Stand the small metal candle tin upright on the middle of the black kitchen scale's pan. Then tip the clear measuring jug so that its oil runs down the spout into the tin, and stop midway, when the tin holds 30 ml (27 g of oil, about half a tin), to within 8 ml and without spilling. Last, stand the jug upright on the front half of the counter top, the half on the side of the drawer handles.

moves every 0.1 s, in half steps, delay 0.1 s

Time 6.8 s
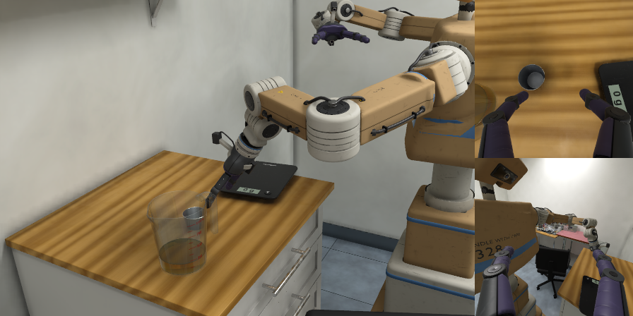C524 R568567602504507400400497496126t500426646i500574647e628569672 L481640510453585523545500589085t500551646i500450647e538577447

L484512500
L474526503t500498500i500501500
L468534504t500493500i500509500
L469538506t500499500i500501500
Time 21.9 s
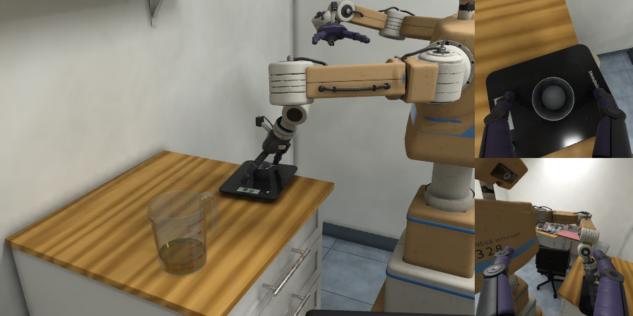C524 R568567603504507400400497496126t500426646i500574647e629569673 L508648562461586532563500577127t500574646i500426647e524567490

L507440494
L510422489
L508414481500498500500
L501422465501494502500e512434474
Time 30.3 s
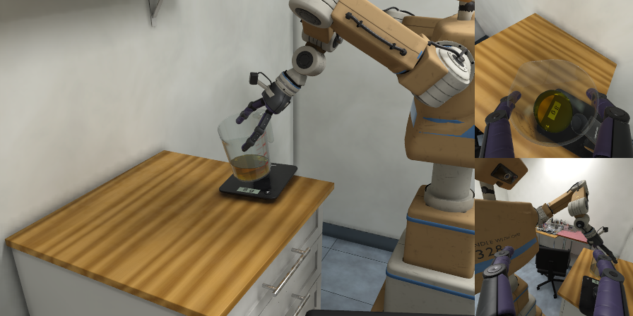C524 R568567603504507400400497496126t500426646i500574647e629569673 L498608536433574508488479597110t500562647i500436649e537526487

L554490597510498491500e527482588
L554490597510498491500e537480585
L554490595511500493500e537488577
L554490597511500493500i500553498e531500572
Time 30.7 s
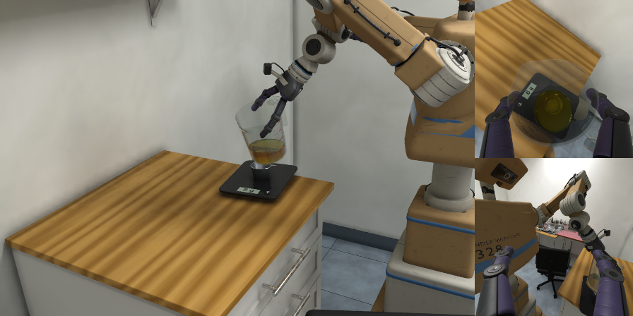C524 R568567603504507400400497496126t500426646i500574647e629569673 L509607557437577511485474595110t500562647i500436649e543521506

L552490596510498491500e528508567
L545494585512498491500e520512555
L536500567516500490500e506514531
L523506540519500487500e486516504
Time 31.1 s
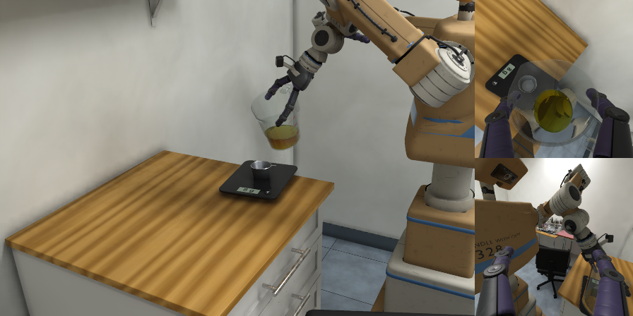C524 R568567603504507400400497496126t500426646i500574647e629569673 L519607576442580516482468593110t500562647i500436649e550522521

L510516516523500484500e462524473
L496524493527500483500e443532447
L489528480528502480500
L485528475528500480500
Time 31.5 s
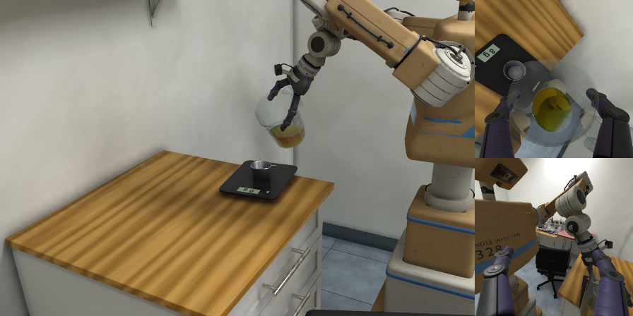C524 R568567603504507400400497496126t500426646i500574647e629569673 L521612580451582529477455586110t500562647i500436648e544526517

L488528476527500483500
L490526478525500483500
L491524482523502484500
L492520486521502486500
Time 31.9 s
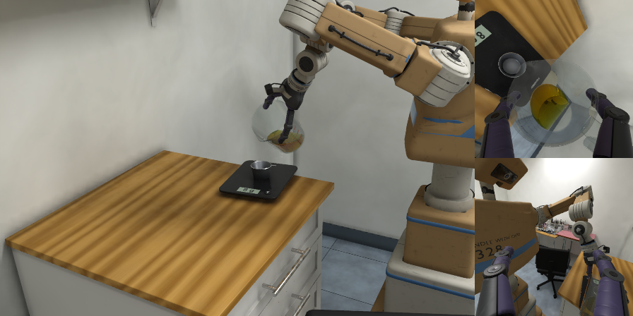C524 R568567603504507400400497496126t500426646i500574647e629569673 L518618576461581544471444577110t500562647i500436648e533534501

L495518489517500487500
L499514490514500490500
L500510492512500491500
L500506494511500493500
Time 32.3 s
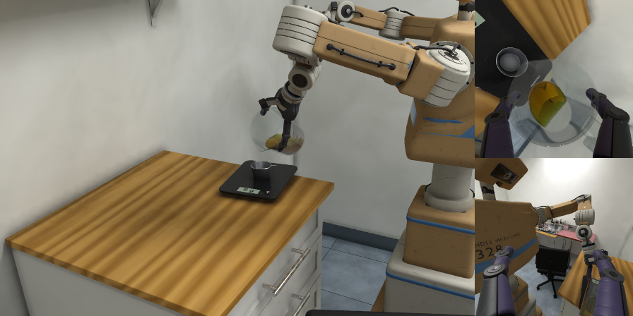C524 R568567603504507400400497496126t500426646i500574647e629569673 L517622574468578553466438571110t500562647i500436648e528543490

L499504496507500496500
L501500498505500497500
L501498498
hold
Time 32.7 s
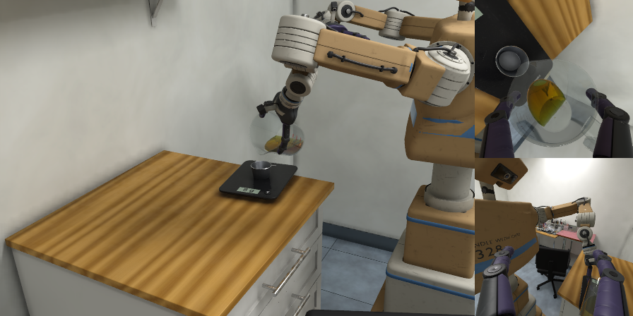C524 R568567603504507400400497496126t500426646i500574647e629569673 L516624574470577557464436568110t500562647i500436648e527546485

hold
hold
hold
hold
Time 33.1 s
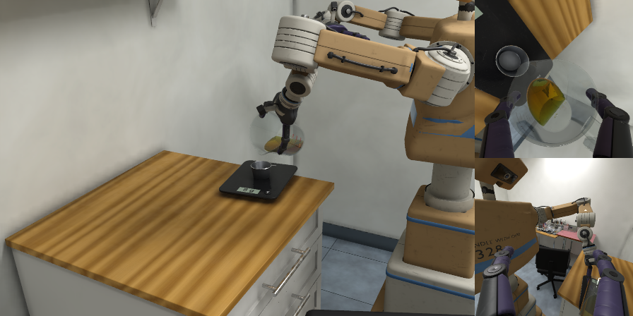C524 R568567603504507400400497496126t500426646i500574647e629569673 L516624574470577557464436568110t500562647i500436648e527547485

L503496497
hold
hold
hold
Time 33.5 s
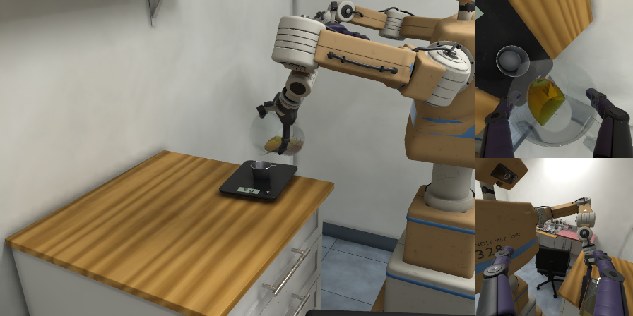C524 R568567603504507400400497496126t500426646i500574647e629569673 L516624574470577557464436568110t500562647i500436648e527547485

hold
hold
hold
hold
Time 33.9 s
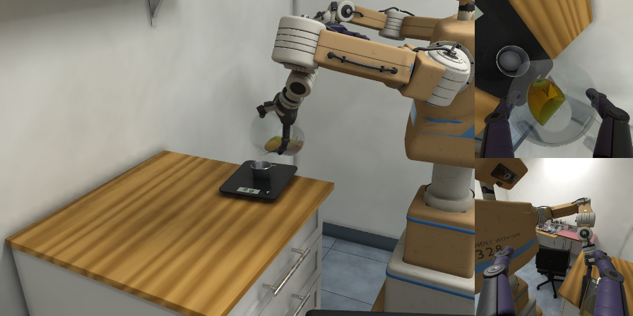C524 R568567603504507400400497496126t500426646i500574647e629569673 L516624574470577557464436568110t500562647i500436648e527547485

hold
L501502498507500494500
L501506496510500491500t500461499i500552499
L501506496512500491500
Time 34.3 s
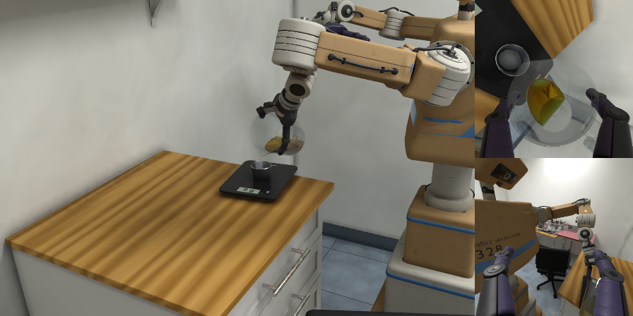C524 R568567603504507400400497496126t500426646i500574647e629569673 L516624574471577558463436567110t500562647i500436648e527548484

L501504496510500491500
L501498498509500494500
L501496498
L503494497503500497500
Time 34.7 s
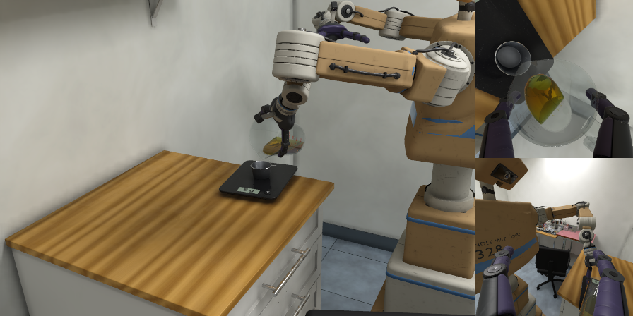C524 R568567602504507400400497496126t500426646i500574647e629569673 L516626573476574563459433562110t500562647i500436648e526552479

hold
hold
L502496499
hold
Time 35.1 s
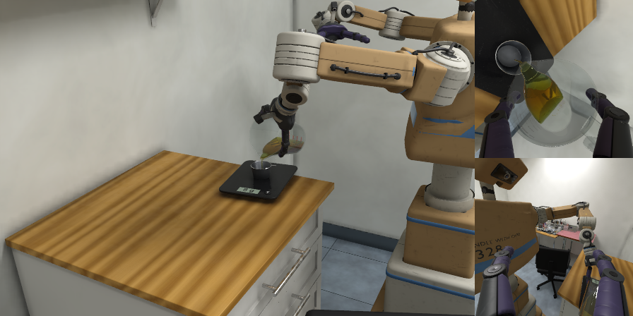C524 R568567603504507400400497496126t500426646i500574647e629569673 L516626573476574563459433562110t500562647i500436648e526552478

hold
hold
hold
hold
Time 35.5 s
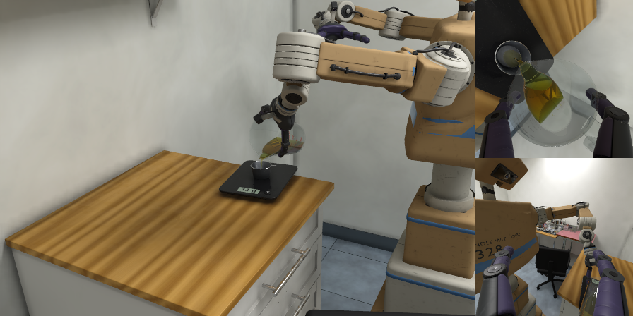C524 R568567603504507400400497496126t500426646i500574647e629569673 L516626573476574563459433562110t500562647i500436648e526552478

L504494499502500499500
L503494497504498499500
hold
hold
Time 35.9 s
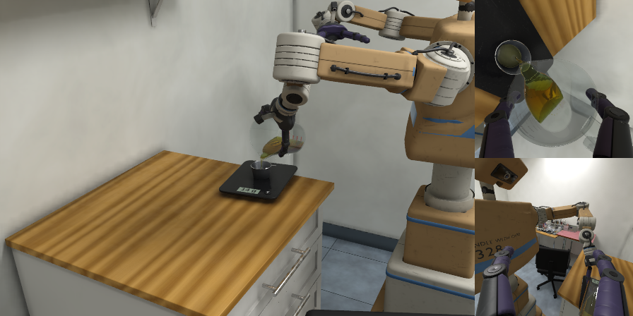C524 R568567603504507400400497496126t500426646i500574647e629569673 L516626573476573564458433561110t500562647i500436648e526552477

hold
hold
L502496499502500499500
hold
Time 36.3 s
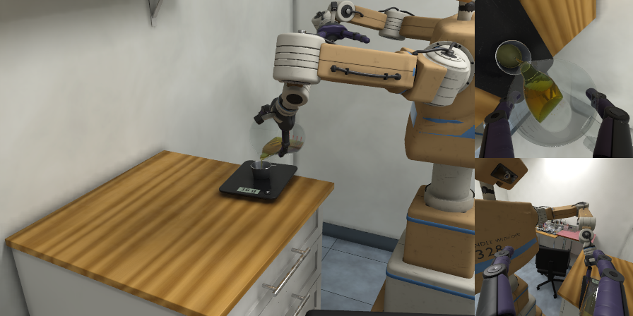C524 R568567603504507400400497496126t500426646i500574647e629569673 L516626573476573564458433561110t500562647i500436648e526553477

hold
hold
hold
hold
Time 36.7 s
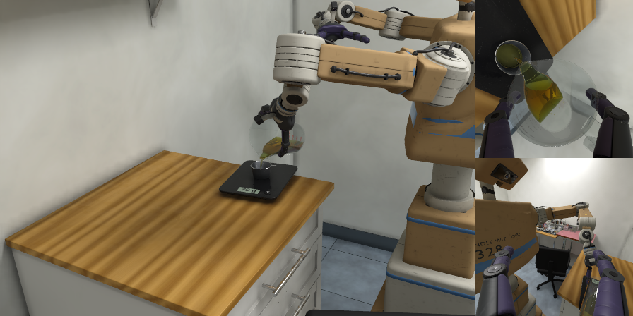C524 R568567603504507400400497496126t500426646i500574647e629569673 L516626573476573564458433561110t500562647i500436648e526553477

hold
hold
L501494498501502498500
hold
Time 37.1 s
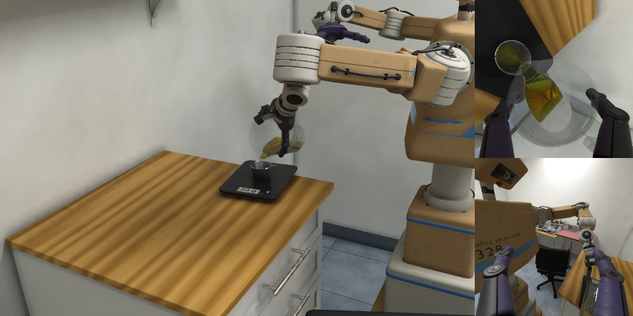C524 R568567603504507400400497496126t500426646i500574647e629569673 L516626573476573564458433561110t500562647i500436648e526553477

hold
hold
hold
hold
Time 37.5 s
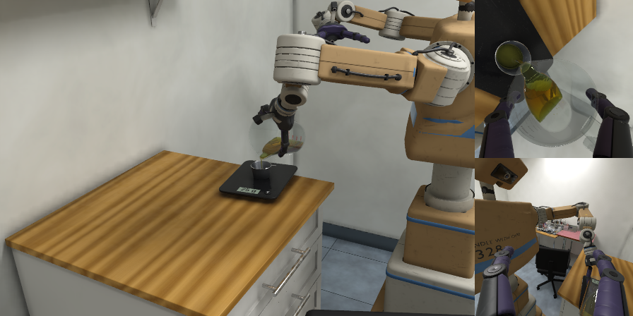C524 R568567602504507400400497496126t500426646i500574647e629569673 L516626573477573564458433561110t500562647i500436648e527553476

L504494499502500499500
hold
hold
hold
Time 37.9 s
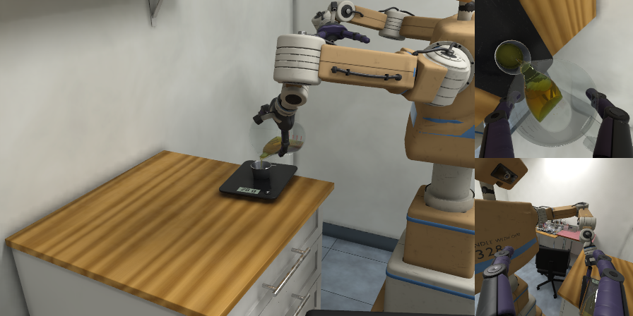C524 R568567603504507400400497496126t500426646i500574647e629569673 L516626573477573565458433561110t500562647i500436648e527553476

hold
hold
hold
hold
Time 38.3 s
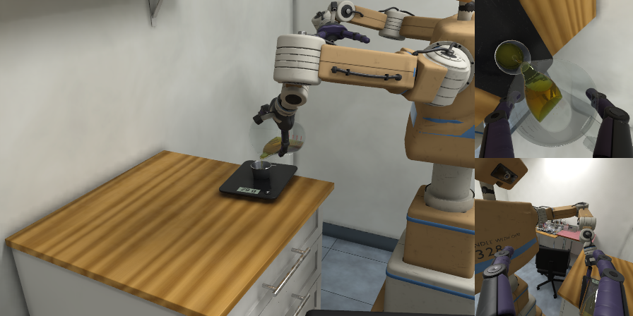C524 R568567603504507400400497496126t500426646i500574647e629569673 L516626573477573565458433561110t500562647i500436648e527553476

hold
hold
L504494501499500502500
L505490503495500503500
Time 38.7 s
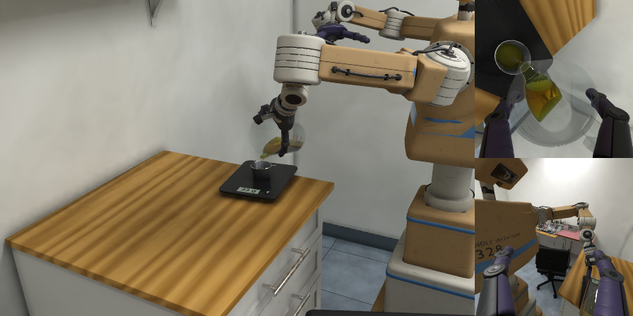C524 R568567602504507400400497496126t500426646i500574647e629569673 L516626573477573565458433561110t500562647i500436648e527553476

L508486506488500509500
L509482510481498513500e506454564
L512476513475498517500e513444583
L514472515472500520500e524438593
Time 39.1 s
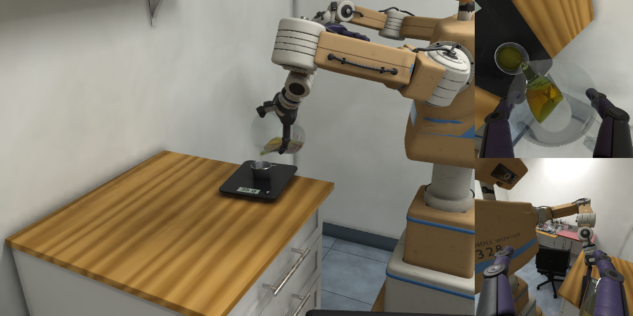C524 R568567602504507400400497496126t500426646i500574647e629569673 L517623574471577556463437568110t500562647i500436648e527547484

L517468516471500522500t500460498i500551499e532444599
L517466518471498522500e544446604
L517464518471498522500
L518462520469500523500
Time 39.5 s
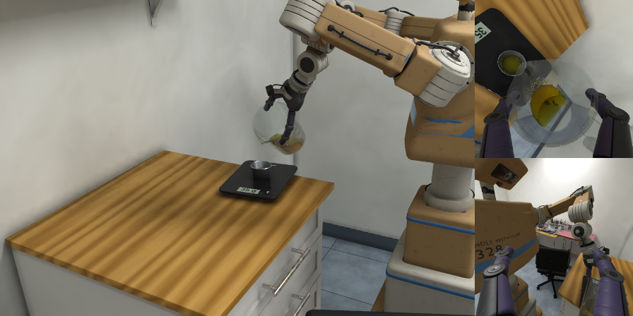C524 R568567603504507400400497496126t500426646i500574647e629569673 L519619577460582541471446579110t500561647i500435648e534535503

L517462518468500521500
L517462516471500522500
L506466500475502521500
L494474479476506521500e543476530
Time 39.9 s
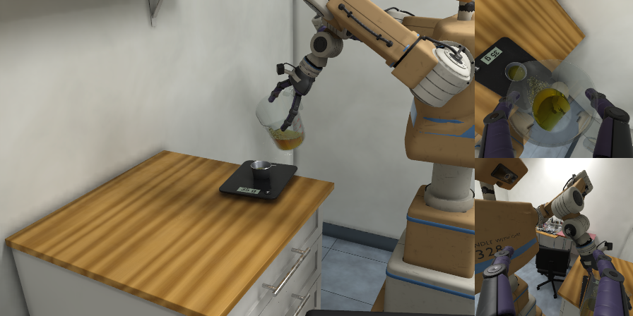C524 R568567603504507400400497496126t500426646i500574647e629569673 L522611581445581521480463591110t500561647i500435648e546527521

L476484448482510517500e521472494
L464490425485514514500e494478462
L453496407488516511500
L447500400490516511500
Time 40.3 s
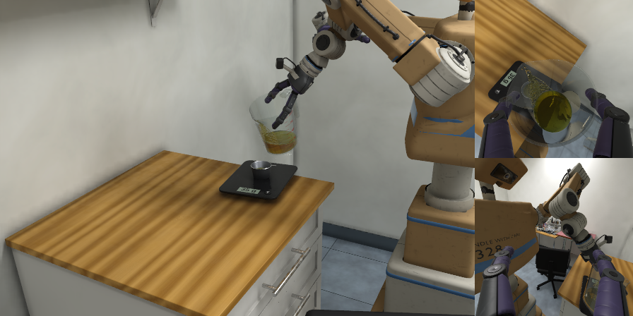C524 R568567603504507400400497496126t500426646i500574647e629569673 L516608570437576516491473596110t500561647i500435648e551521521

L446502396490516511500
L448502398490518511500
L449502400490518511500
L448502396490518511500e456544365
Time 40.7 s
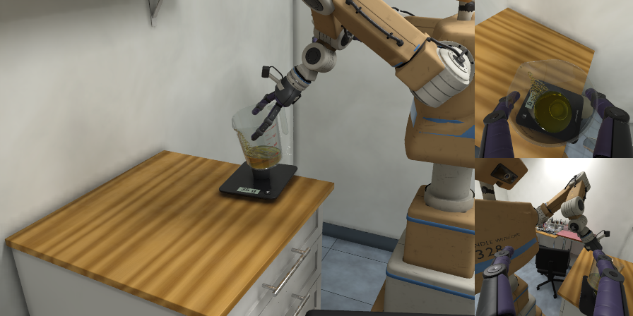C524 R568567603504507400400497496126t500426646i500574647e629569673 L504609549433572519506480598110t500561647i500435648e542521501

L448502396490518511500e462570345
L446502396491518513500e476592329
L447500400493516512500e501610330
L446500396491516513500e530618329
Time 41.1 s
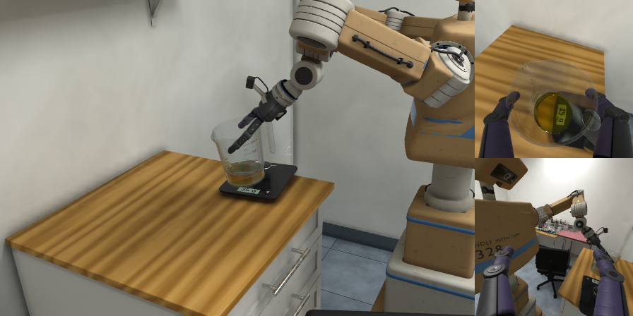C524 R568567602504507400400497496126t500426646i500574647e629569673 L494610531431568523519486597110t500561647i500435648e535534470

L447502394491518513500e556612351
L449502400491518513500
L455508415492516510500
L462516427492514508500
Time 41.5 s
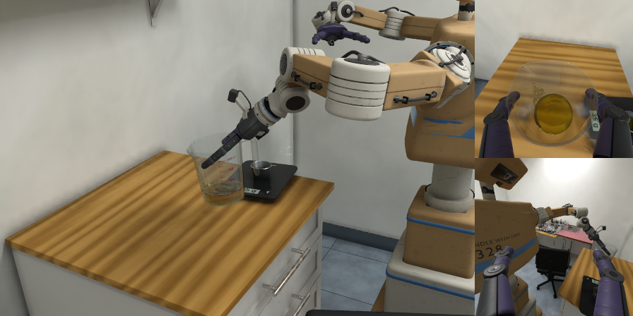C524 R568567602504507400400497496126t500426646i500574647e629569673 L480611507428564528533496594110t500561647i500435648e545557438

L474530449494510508500
L486542469498506507500
L496546486
L503546495
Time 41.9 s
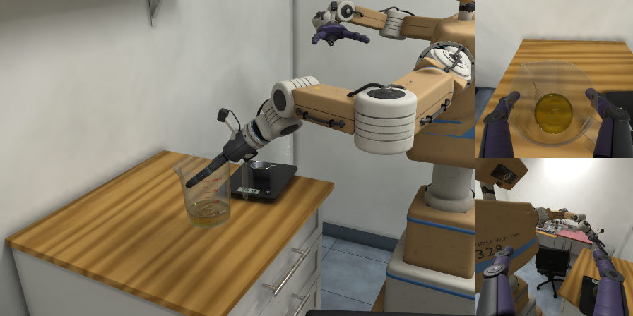C524 R568567602504507400400497496126t500426646i500574647e629569673 L475620497427562530539500592110t500561647i500435648e555568429

L504532501
L505522503500502500500
L505510503
L504504501
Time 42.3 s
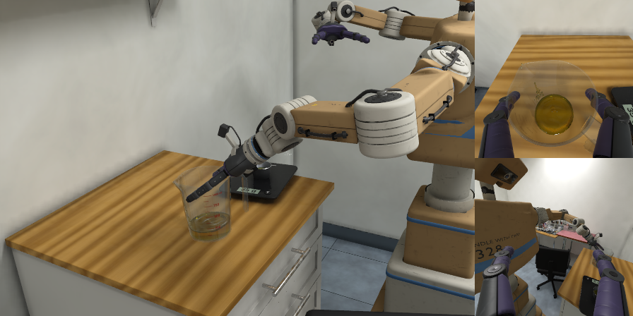C524 R568567602504507400400497496126t500426646i500574647e629569673 L475627497428562531539501592110t500561647i500435648e555569429

hold
L504498501
hold
hold
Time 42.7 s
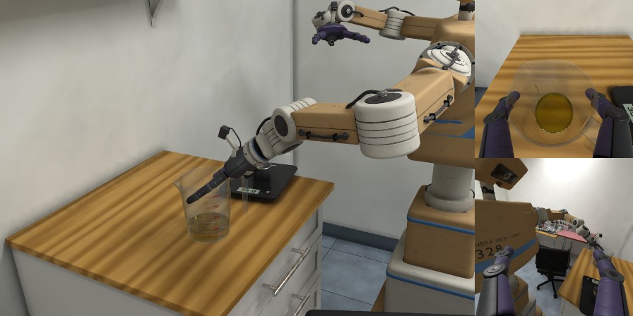C524 R568567602504507400400497496126t500426646i500574647e629569673 L475627497428562531540500592110t500561647i500435648e555570428

hold
hold
L504496501500500500500
hold
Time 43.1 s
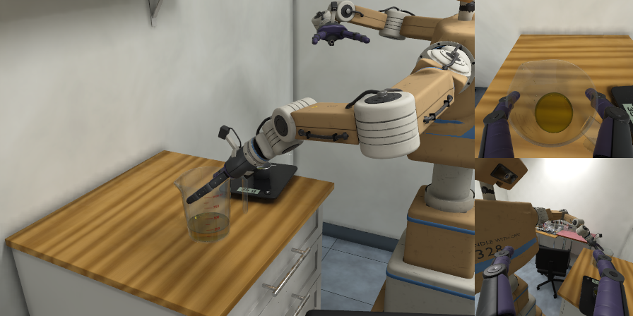C524 R568567602504507400400497496126t500426646i500574647e629569673 L475627497428562531540500592110t500561647i500435648e555570428

hold
hold
hold
hold
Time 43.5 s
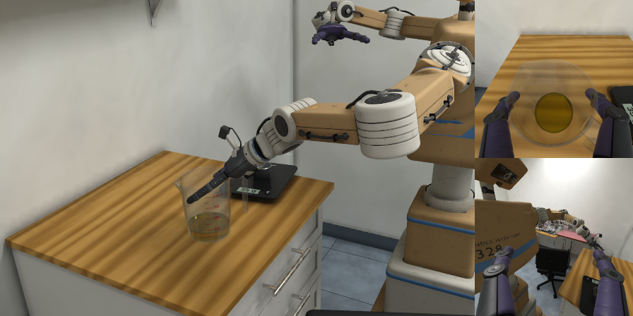C524 R568567602504507400400497496126t500426646i500574647e629569673 L475627497428562531540500592110t500561647i500435648e555570428

hold
hold
Lt500471501i500540503
Lt500490501i500513503
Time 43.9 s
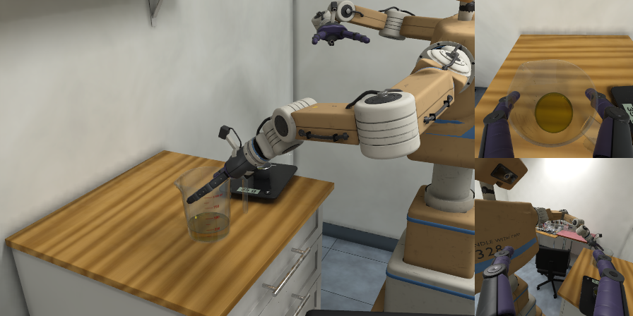C524 R568567602504507400400497496126t500426646i500574647e629569673 L475627497428562531540500592110t500561647i500435648e555570428

L502498501t500501500i500499500
Lt500503500i500497501
Lt500504500i500497501
Lt500512499i500497500
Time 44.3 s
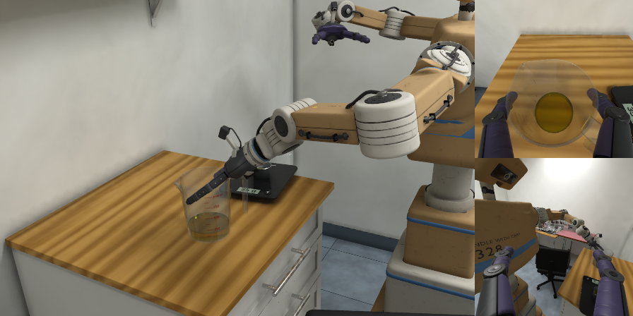C524 R568567602504507400400497496126t500426646i500574647e629569673 L475627497428562531540500592118t500564647i500429647e555570428

Lt500511499i500498500
Lt500507499i500497499
hold
hold
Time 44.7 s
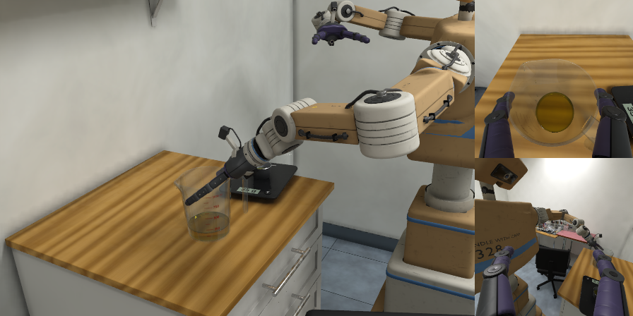C524 R568567602504507400400497496126t500426646i500574647e629569673 L475628497428562531540500592127t500575646i500426647e555570429

hold
hold
Li500501500
L504494499
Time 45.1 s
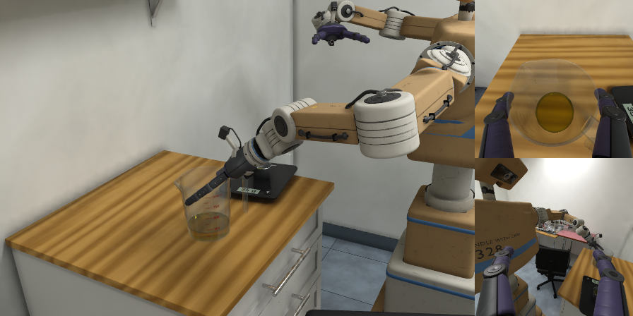C524 R568567602504507400400497496126t500426646i500574647e629569673 L475628497428562531540500592127t500575646i500425647e555570429

L506494498
L510490497
L515486496
L525478491
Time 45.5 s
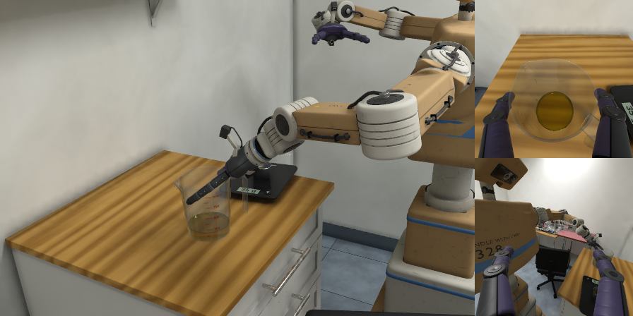C524 R568567602504507400400497496126t500426646i500574647e629569673 L476627497428562531540500592127t500575646i500426647e556570428

L536468487
L543458483e530506480
L549450481
L547452482
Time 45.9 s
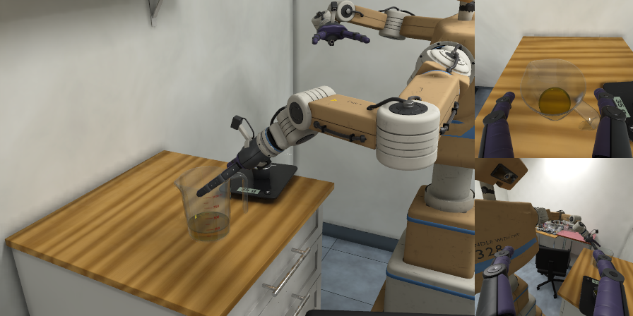C524 R568567602504507400400497496126t500426646i500574647e629569673 L483620493428561531540500592127t500575646i500426647e562572424

L541454483
L530464488
L521476494
L512486499
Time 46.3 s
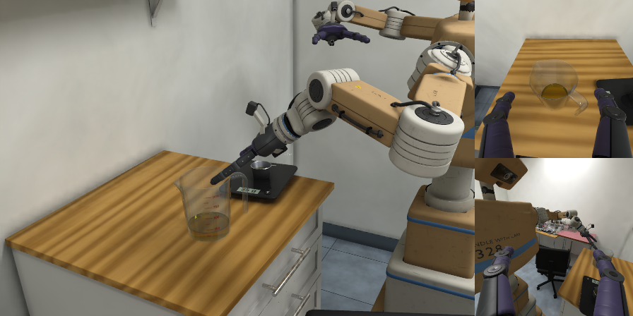C524 R568567602504507400400497496126t500426646i500574647e629569673 L490612490427561531540500592127t500575646i500426647e568574422

hold
hold
hold
hold
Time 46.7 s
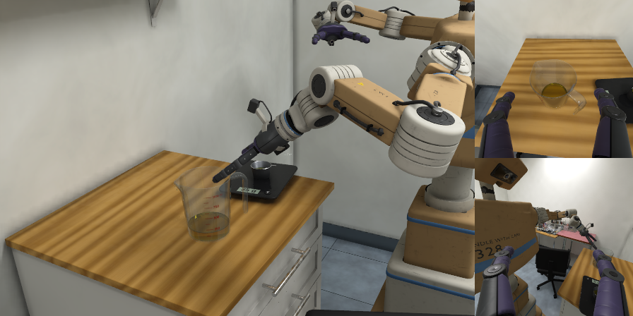C524 R568567602504507400400497496126t500426646i500574647e629569673 L491611490428562531540500592127t500575646i500426647e568574422

hold
hold
hold
hold
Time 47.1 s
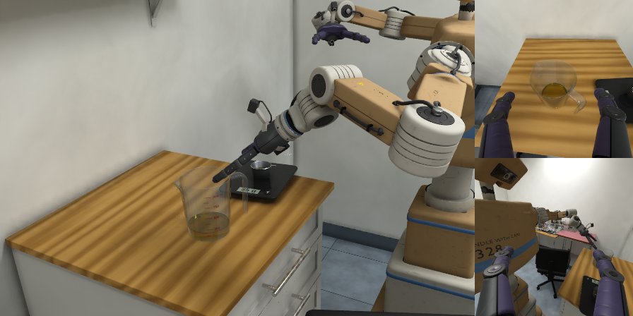C524 R568567602504507400400497496126t500426646i500574647e629569673 L491611490428562531540500592127t500575646i500426647e568574422

hold
hold
hold
hold
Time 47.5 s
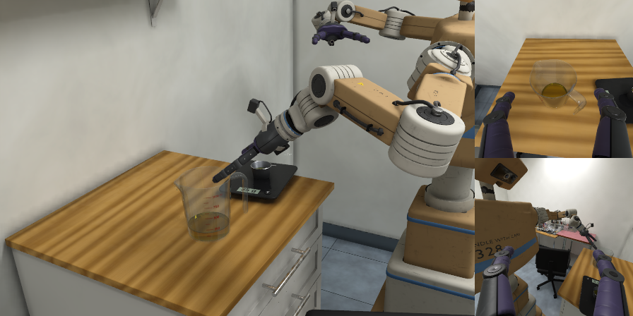C524 R568567602504507400400497496126t500426646i500574647e629569673 L491611490428562531540500592127t500575646i500426647e568574422

hold
hold
hold
hold
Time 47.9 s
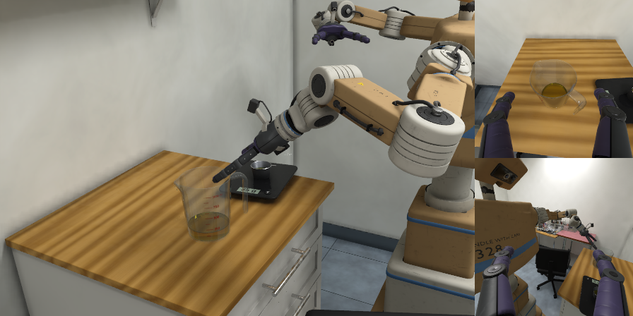C524 R568567602504507400400497496126t500426646i500574647e629569673 L491611490428562531540500592127t500575646i500426647e568574422

done
